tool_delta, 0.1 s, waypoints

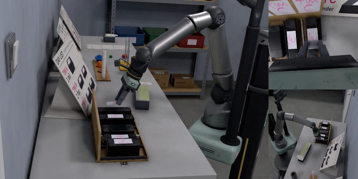R -23 586 1340, -43 90 -7, -17 0 99, 31. Base. Camera 1472, 3 37 93, 100 -8 0

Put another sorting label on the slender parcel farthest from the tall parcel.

R501497501500500500494 B500500500
